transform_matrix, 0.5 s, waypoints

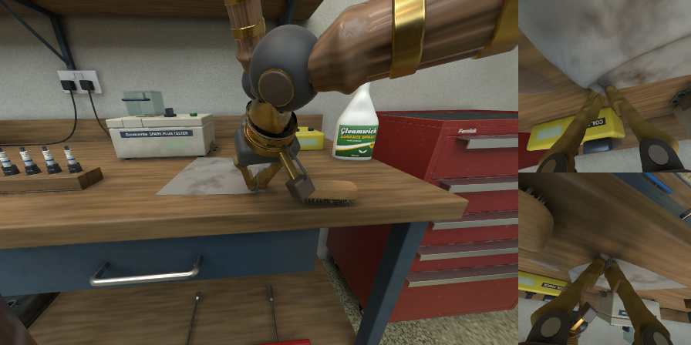R 395 269 878, 33 49 -81, -83 56 0, 2. L 550 391 877, 38 32 -87, -64 77 1, 3. Camera 158 60 1021, 71 60 -37, 65 -76 -1
right matrix: -0.449 -0.832 0.327 0.395 -0.673 0.555 0.488 0.269 -0.588 -0.001 -0.809 0.878; gripper: 0.002
left matrix: -0.668 -0.642 0.376 0.550 -0.555 0.766 0.324 0.391 -0.497 0.008 -0.868 0.877; gripper: 0.003

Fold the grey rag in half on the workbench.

right matrix: -0.472 -0.812 0.342 0.421 -0.657 0.583 0.478 0.253 -0.588 0.001 -0.809 0.878; gripper: 0.006
left matrix: -0.755 -0.466 0.461 0.600 -0.398 0.885 0.242 0.334 -0.521 0.000 -0.854 0.877; gripper: 0.005
